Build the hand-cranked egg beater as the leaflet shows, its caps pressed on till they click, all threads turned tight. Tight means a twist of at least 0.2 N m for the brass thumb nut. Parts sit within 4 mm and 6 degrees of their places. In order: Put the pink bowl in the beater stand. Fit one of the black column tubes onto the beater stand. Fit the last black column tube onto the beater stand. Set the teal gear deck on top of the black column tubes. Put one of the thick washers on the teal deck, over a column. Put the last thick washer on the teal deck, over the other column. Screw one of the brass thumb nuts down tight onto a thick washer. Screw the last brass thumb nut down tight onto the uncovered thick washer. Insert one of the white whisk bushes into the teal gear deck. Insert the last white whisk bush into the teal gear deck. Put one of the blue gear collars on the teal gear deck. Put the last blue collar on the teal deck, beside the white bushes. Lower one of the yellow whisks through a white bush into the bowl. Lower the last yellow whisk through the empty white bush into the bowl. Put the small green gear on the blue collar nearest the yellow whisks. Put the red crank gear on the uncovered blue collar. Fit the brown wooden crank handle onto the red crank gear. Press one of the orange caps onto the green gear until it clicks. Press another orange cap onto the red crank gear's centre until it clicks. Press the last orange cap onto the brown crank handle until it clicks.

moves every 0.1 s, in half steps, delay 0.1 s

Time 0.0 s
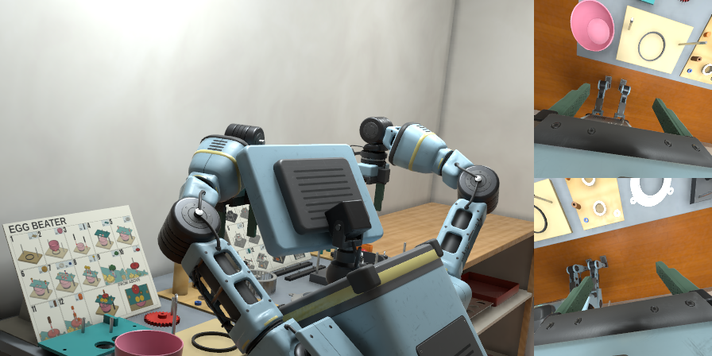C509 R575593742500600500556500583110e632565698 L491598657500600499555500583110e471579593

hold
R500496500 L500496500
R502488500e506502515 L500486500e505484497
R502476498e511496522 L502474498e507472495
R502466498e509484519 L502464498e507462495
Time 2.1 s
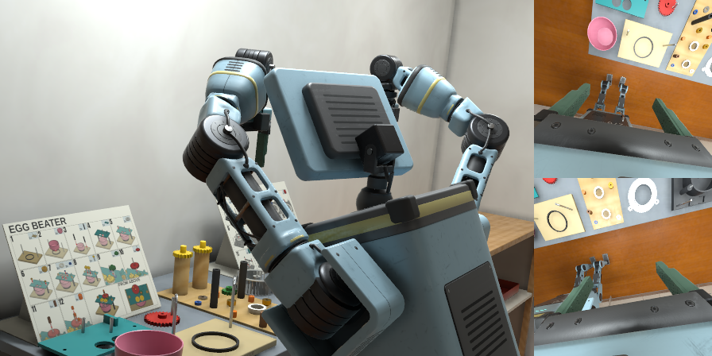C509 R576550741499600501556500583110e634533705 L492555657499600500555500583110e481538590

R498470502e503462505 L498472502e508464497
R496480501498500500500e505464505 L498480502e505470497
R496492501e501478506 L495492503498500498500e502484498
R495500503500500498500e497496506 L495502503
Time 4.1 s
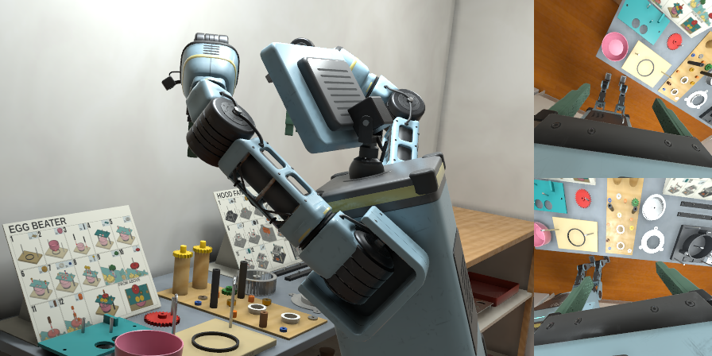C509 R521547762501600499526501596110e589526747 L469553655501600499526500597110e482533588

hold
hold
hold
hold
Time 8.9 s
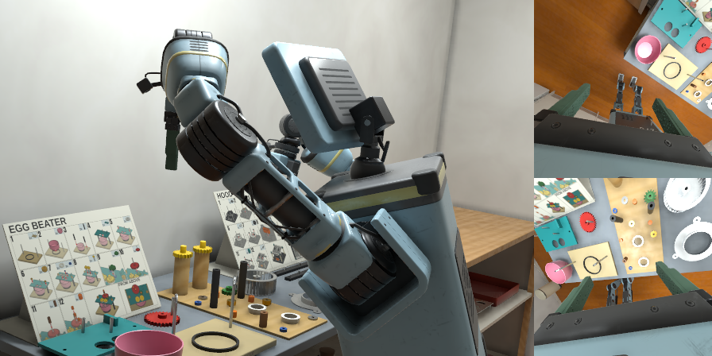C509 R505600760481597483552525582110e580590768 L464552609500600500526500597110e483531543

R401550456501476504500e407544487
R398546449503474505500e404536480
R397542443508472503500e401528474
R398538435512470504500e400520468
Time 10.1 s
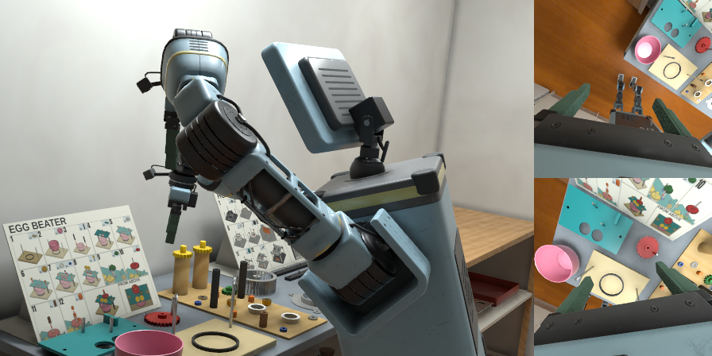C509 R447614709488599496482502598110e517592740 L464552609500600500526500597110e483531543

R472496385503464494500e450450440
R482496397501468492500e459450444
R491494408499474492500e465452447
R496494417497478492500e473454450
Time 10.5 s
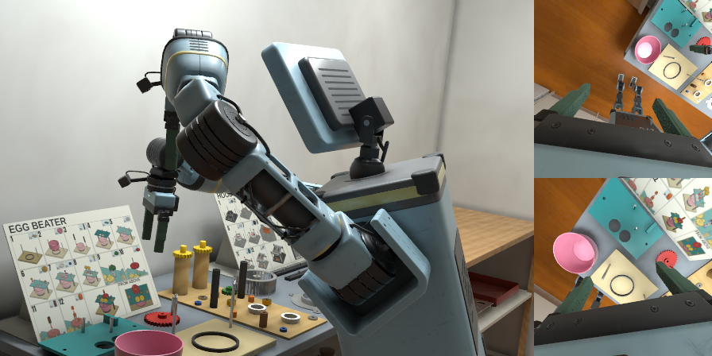C509 R442613683496600495457503590110e507581727 L464552609500600500526500597110e483531543

R498494427497482492500e478456453
R499494437499486494500e482458455
R500494445499488496500e483464459
R498490453499490496500e489466462
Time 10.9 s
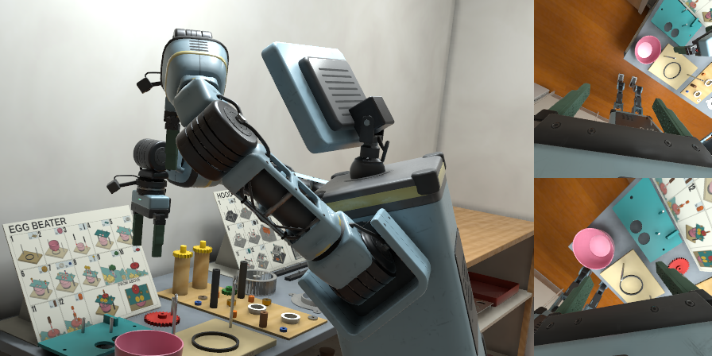C509 R441612670502600494447506585110e503571717 L464552609500600500526500597110e483531543

R499492462499492496500e493468467
R497490467500494498500e494472469
R498494473500496498500e496478473
R499494478500496500500e497480479
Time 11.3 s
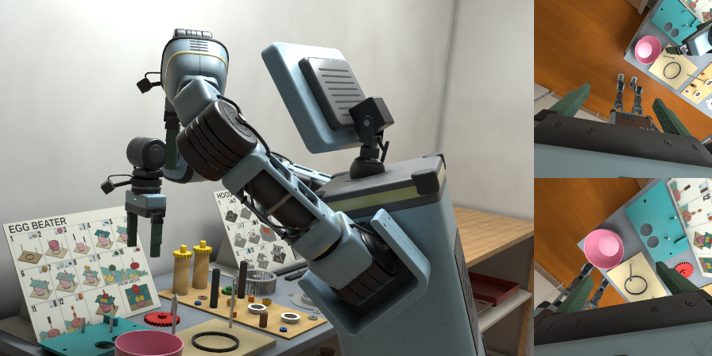C509 R441610664504600494444507583110e501566710 L464552609500600500526500597110e483531543

R498494484e500480486
R500498488500498500500
R499496494
R499498496
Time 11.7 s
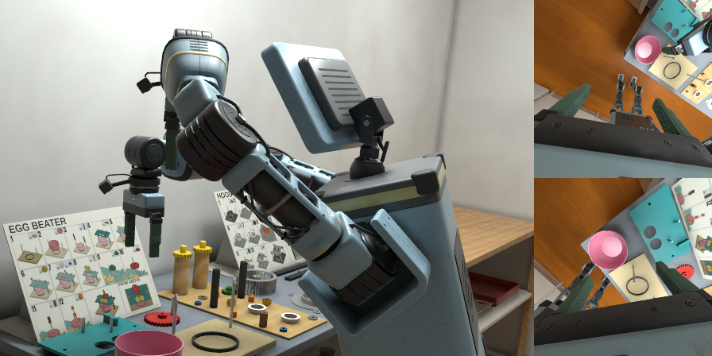C509 R441609661504600494443507582110e501563708 L464552609500600500526500597110e483531543

hold
hold
hold
R502518500
R502540500
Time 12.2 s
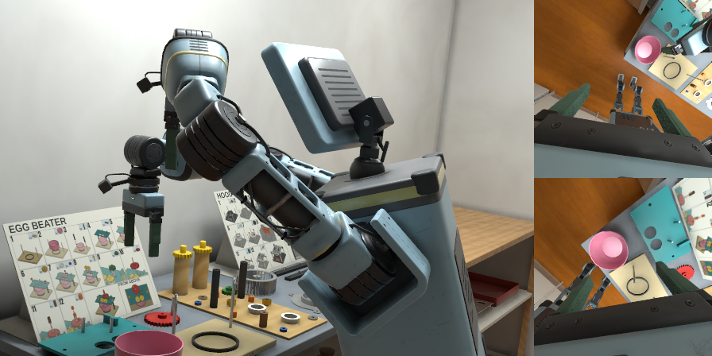C509 R440609661504600494443507582110e501564708 L464552609500600500526500597110e483531543

R500566500500500498500
R500584500500500498460e495536505
R502598498500500500460
R502600500500500500460
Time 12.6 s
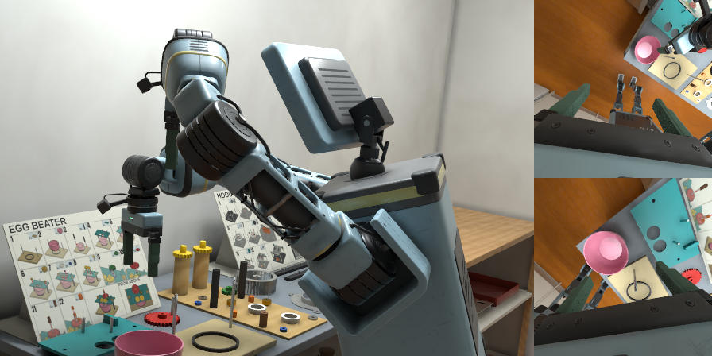C509 R441625660505600494443507582103e500572709 L464552609500600500526500597110e483531543

R504594501500500500460
R502584500500500500460
R500564500500500500465e500530498
R500544498e499518496
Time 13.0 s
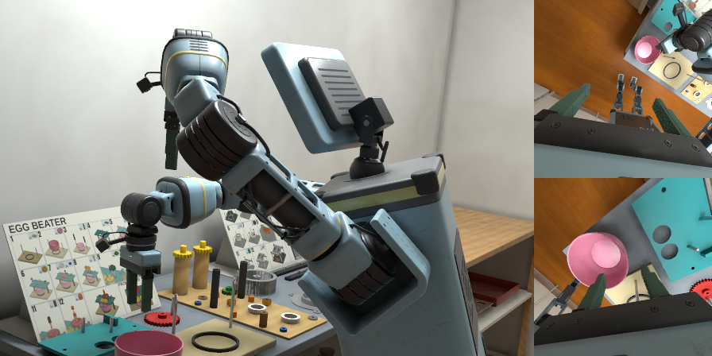C509 R441645661505600495443507582046e499582709 L464552609500600500526500597110e483531543

R500524498e500510498
R502512500
hold
hold
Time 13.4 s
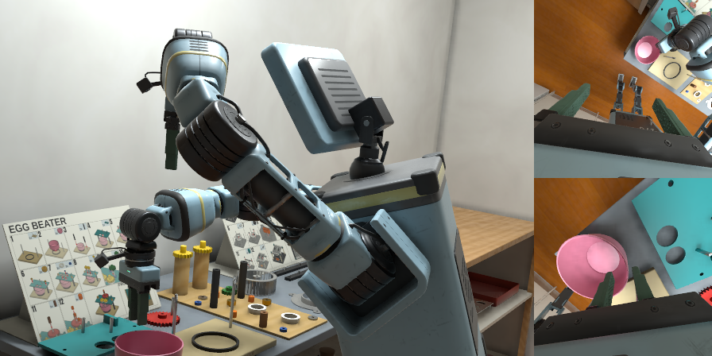C509 R441650660505600495443507582032e499583709 L464552609500600500526500597110e483531543

hold
R496506501
R494512503
R496518501500500502500
R498526500
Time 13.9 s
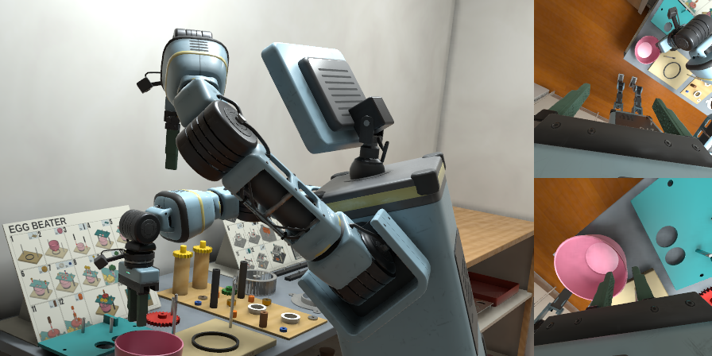C509 R440652661504600495443507582032e499585709 L464552609500600500526500597110e483531543

R500540500
R500546500
R500534500
R500516500
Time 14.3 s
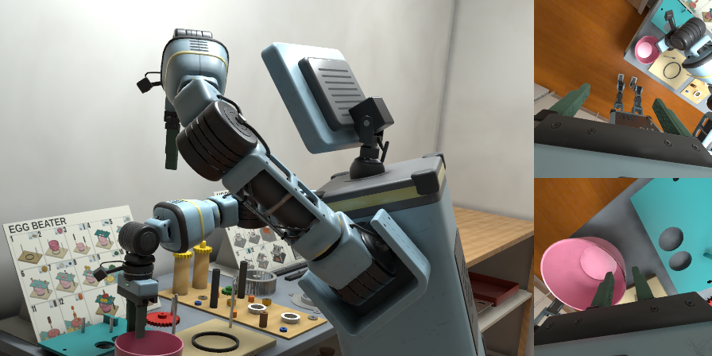C509 R440660661504600494443507582032e499590708 L464552609500600500526500597110e483531543

hold
hold
R500500498500500500468
hold
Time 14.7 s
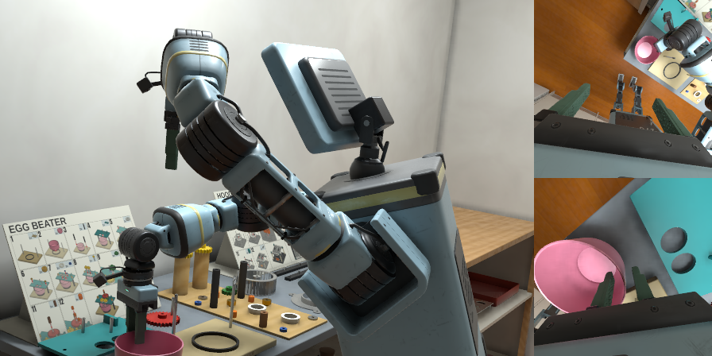C509 R440661661504600495443507582032e499590707 L464552609500600500526500597110e483531543

hold
hold
hold
hold
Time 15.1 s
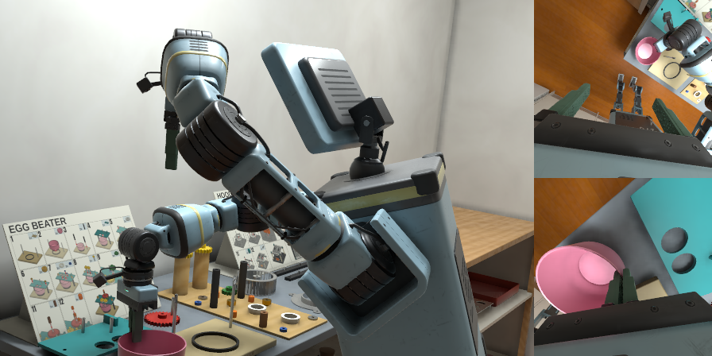C509 R440661661504600495443507582003e499590707 L464552609500600500526500597110e483531543

hold
hold
R500474500
R500446502e499464508
R501420504
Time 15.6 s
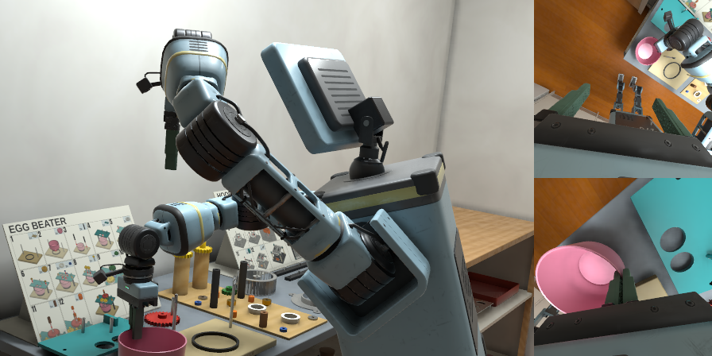C509 R440653661504600495443506582003e499586708 L464552609500600500526500597110e483531543

R505408509
R510402516
R515400522e510446528
R522402533e517442537
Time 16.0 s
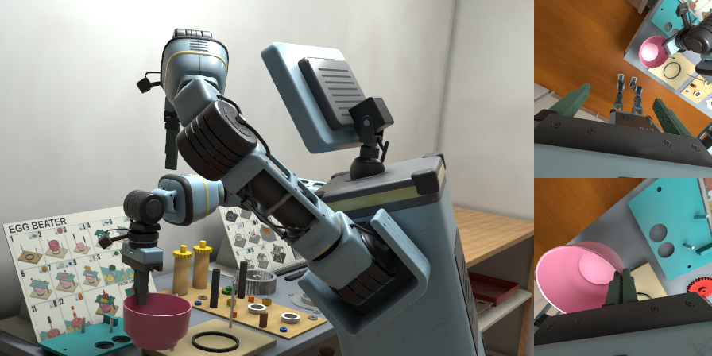C509 R443635664504600495443506582003e501575714 L464552609500600500526500597110e483531543

R530408545e526448548
R540422558e534460561
R547438569e543468571
R555462580e551480580
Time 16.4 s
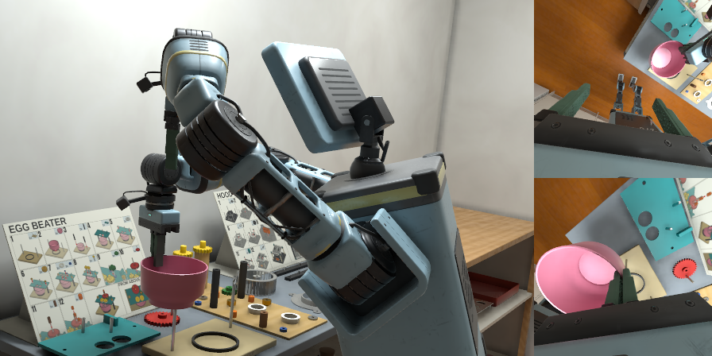C509 R451617676504600495443506582003e509565727 L464552609500600500526500597110e483531543

R559480585e559490583
R558504587e560508579
R559524585e564516576
R555542580e563524567
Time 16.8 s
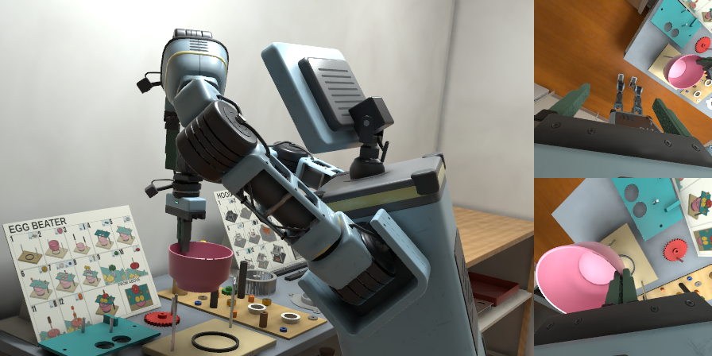C509 R465617695504600495443507582003e523566745 L464552609500600500526500597110e483531543

R551556572e562528559
R542574558
R530586543
R517590525
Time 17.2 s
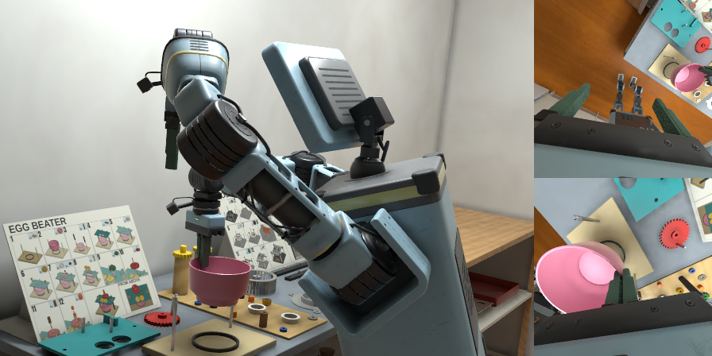C509 R474633708504600494443507582003e534574755 L464552609500600500526500597110e483531543

R505582507498500498500
R502566500
R500544500e496514497
R498524500
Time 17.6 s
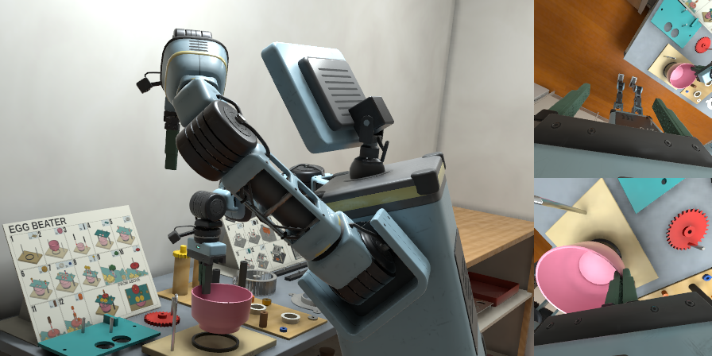C509 R475649709505600494443508582003e534580755 L464552609500600500526500597110e483531543

R500510498
hold
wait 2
R498498498
R495498495
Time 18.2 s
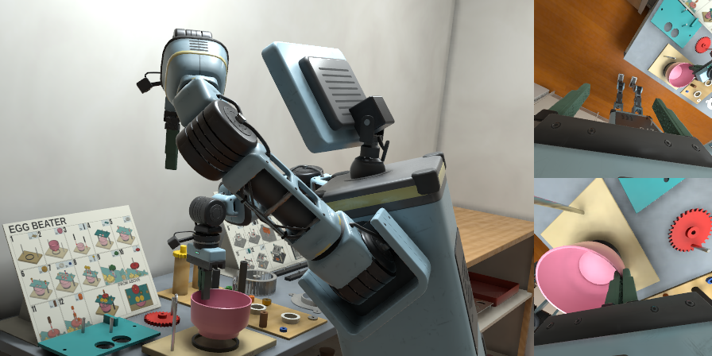C509 R475649708505600494443508582003e534581755 L464552609500600500526500597110e483531543

R493500493498500500500
R497504495
R498508498
R500510500
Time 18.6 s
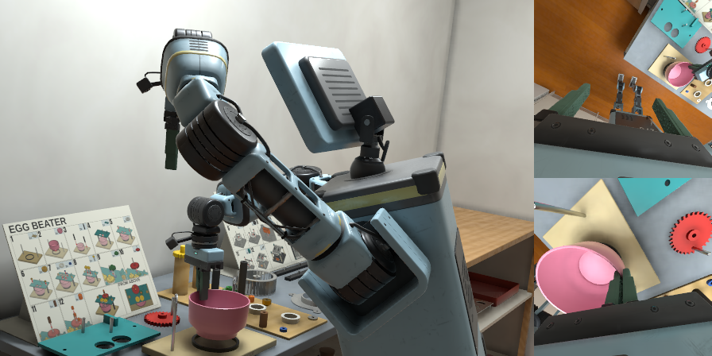C509 R474650707505600493443508582003e533581754 L464552609500600500526500597110e483531543

R500510500
R500510500
R500510500
R500510500
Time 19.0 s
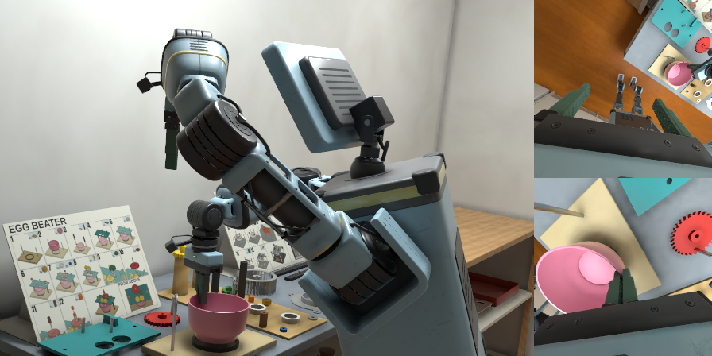C509 R474653707505600493443508582003e533583754 L464552609500600500526500597110e483531543

R500510500
R500508500
R502508498
R502510498
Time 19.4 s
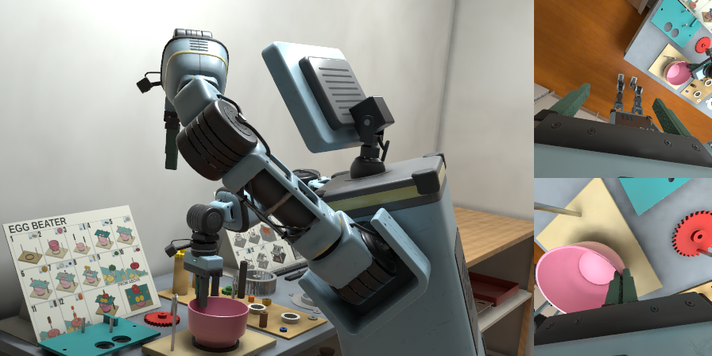C509 R474655707505600493443508582003e532584754 L464552609500600500526500597110e483531543

R500510500
R500506500
R500502500
hold
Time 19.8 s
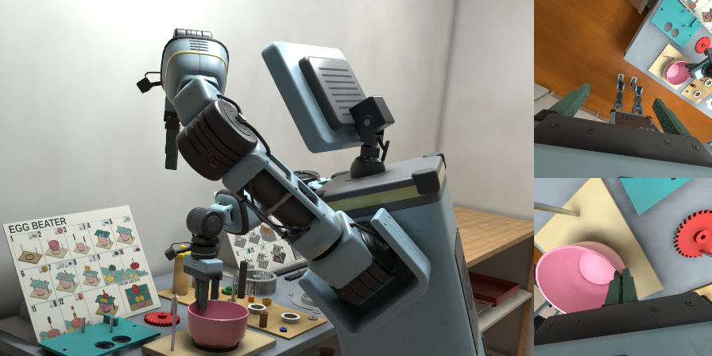C509 R474656707505600493443508582003e532584754 L464552609500600500526500597110e483531543

hold
R500502500500500500528
hold
hold
hold
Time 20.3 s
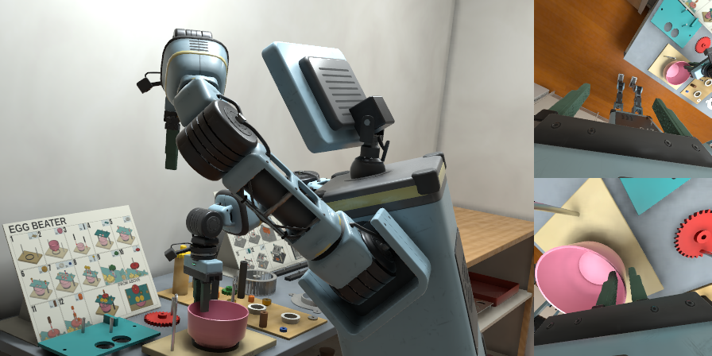C509 R474657707505600493443508582031e532584754 L464552609500600500526500597110e483531543

hold
hold
R502490502500502500500
R501468508502504500500
R501450524502510500503
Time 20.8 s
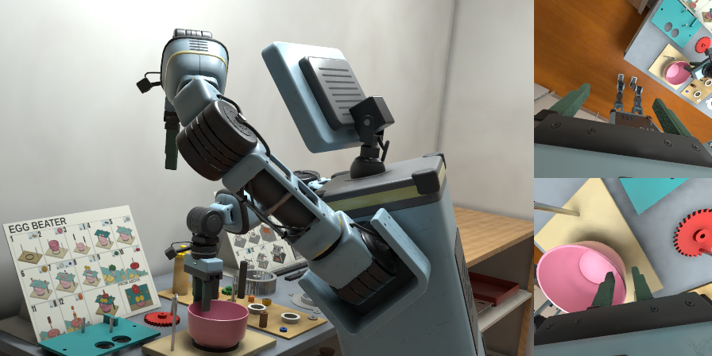C509 R474654708505600494444508583031e533583754 L464552609500600500526500597110e483531543

R502450555502524502500e535472523
R506460584502534502500e546476529
R508468602502540500500e554486530
R509474608504544501500e551492525
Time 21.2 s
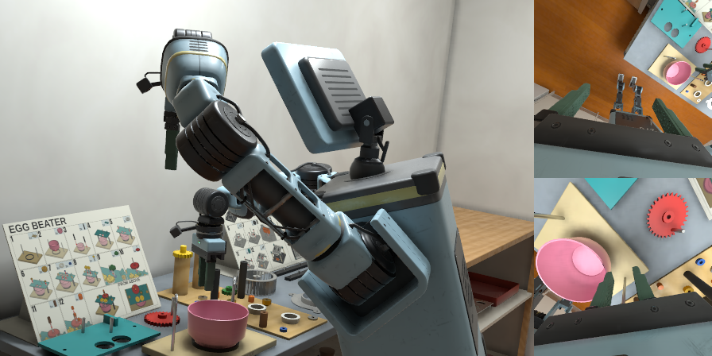C509 R476643728502600495469506595034e543579760 L464552609500600500526500597110e483531543

R509478610506546501500e546490521
R509482610506546501500
R507484610504544501500
R507490608504544499500
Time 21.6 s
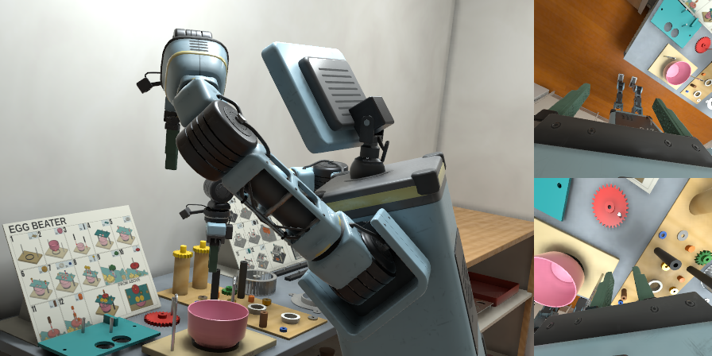C509 R478640749500600497499503600034e553577764 L464552609500600500526500597110e483531543

R508494600504542499500
R507500582504534499500
R505510553504522501500
R502516529502510500500
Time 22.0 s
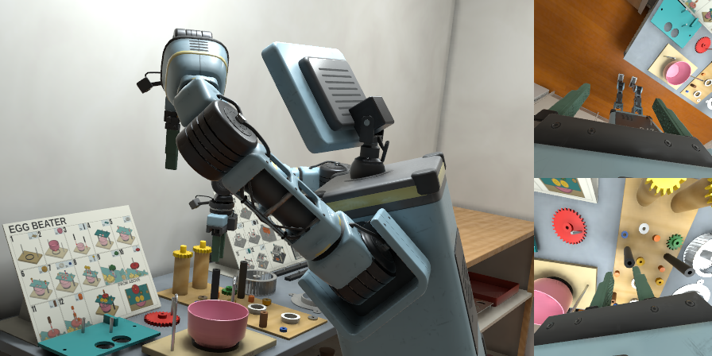C509 R480641767501600500526500597034e556579765 L464552609500600500526500597110e483531543

R500512512502504500500
R500506502
R500502498500500500500
hold
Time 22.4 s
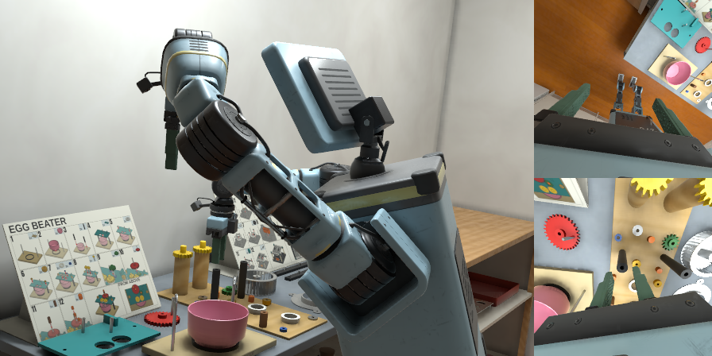C509 R480642768501600500527500596034e556579765 L464552609500600500526500597110e483531543

hold
R498518500
R498536500e494506499
R498554500e494510497
R500558500e494516497
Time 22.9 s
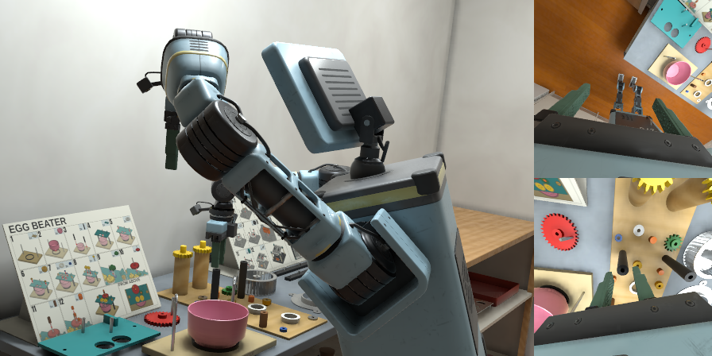C509 R479647768501600500527500596034e554581765 L464552609500600500526500597110e483531543

R500540500
R502522500
hold
hold
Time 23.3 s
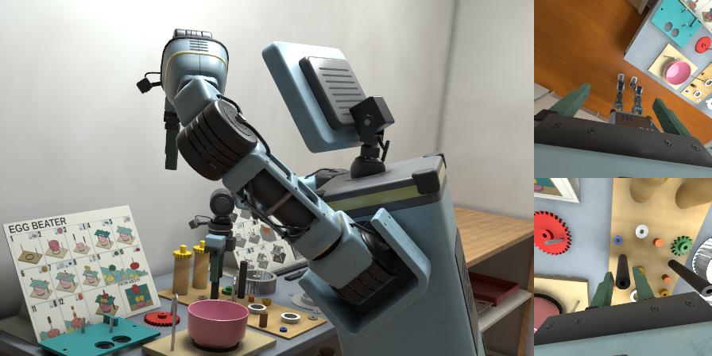C509 R479655768501600500527500596034e554583764 L464552609500600500526500597110e483531543

R500500500500500500466
hold
hold
hold
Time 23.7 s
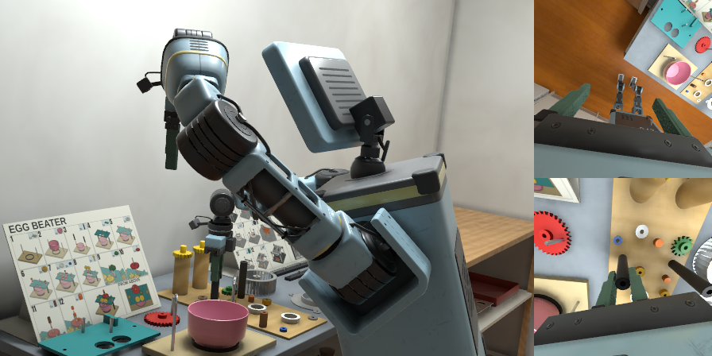C509 R479655768501600500527500596020e554583764 L464552609500600500526500597110e483531543

hold
hold
R500474500
R499450496
R494440471500496500500
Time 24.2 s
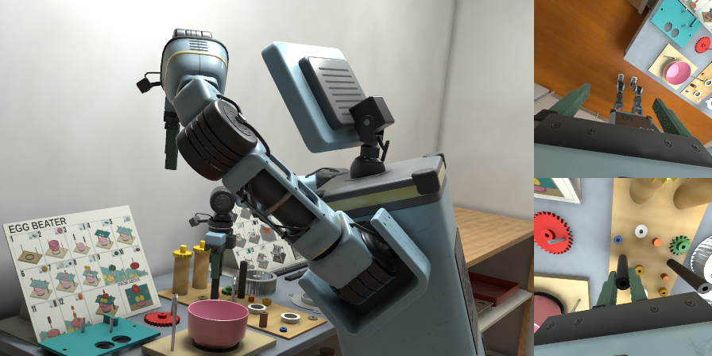C509 R479649768501600500527500596020e554581765 L464552609500600500526500597110e483531543

R490444444500490500500
R486448425500486500500
R484454415498486500500e477476491
R483458409498486500500
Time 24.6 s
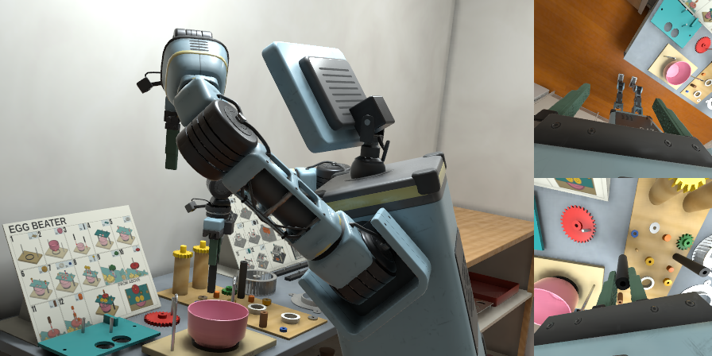C509 R476638752500600500518500598020e552577764 L464552609500600500526500597110e483531543

R483460407500486500500
R483460407500484500500
R483462407500484500500
R481464406500484500500e453476473
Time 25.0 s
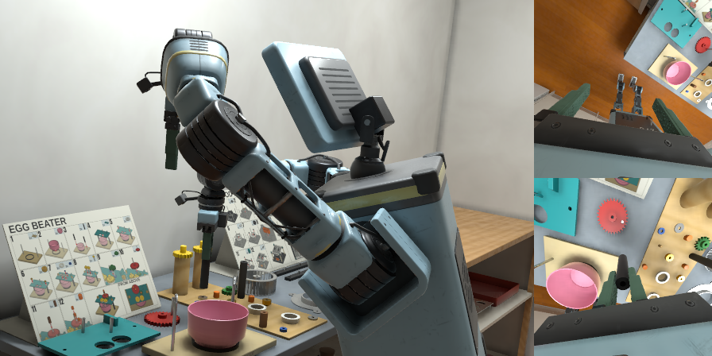C509 R472629732500600500506500600020e543573760 L464552609500600500526500597110e483531543

R481464404498484500500e450474469
R481464404498484500500e448476464
R483466405500484500500
R483466407500486500500
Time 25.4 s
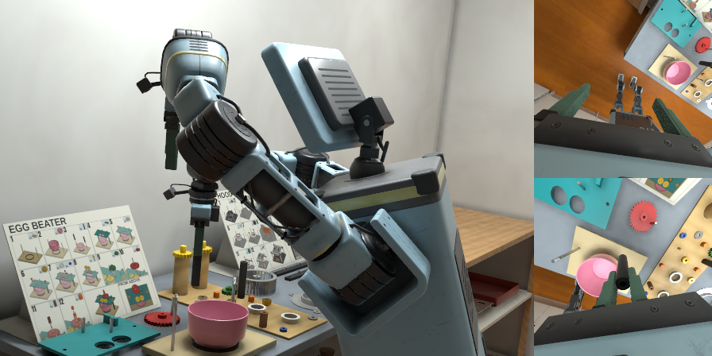C509 R467621711500600500494500600020e532568752 L464552609500600500526500597110e483531543

R483470405500484500500
R481470404500484500500e447478446
R481472404500484500500e450476442
R482478411500486500500e453484443
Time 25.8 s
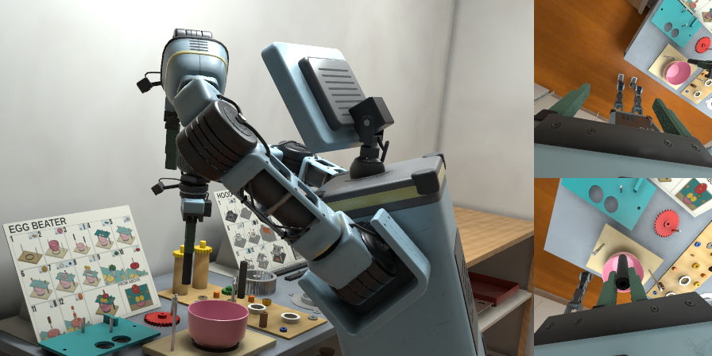C509 R463615690501600501482499598020e520563741 L464552609500600500526500597110e483531543

R487486421498488500500e461490448
R489498446498490500500
R494512471
R498514488
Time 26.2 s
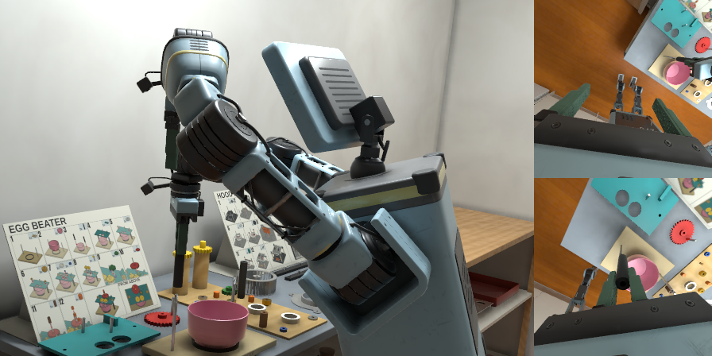C509 R460614678501600500475500597020e513562732 L464552609500600500526500597110e483531543

R498508498
hold
hold
hold
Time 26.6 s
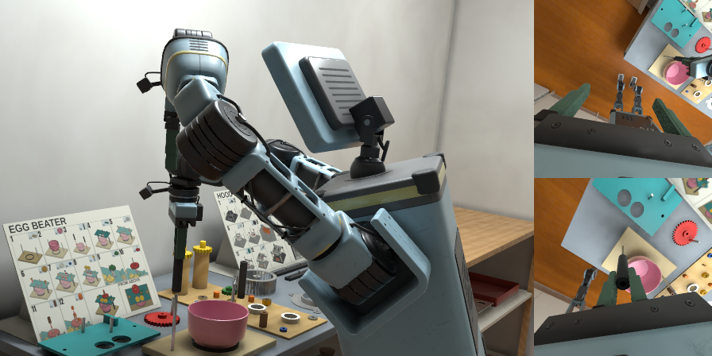C509 R460615677501600500475500597020e513563732 L464552609500600500526500597110e483531543

R502500500
R502502500
R502504500500500502500
R500508500
R500510500
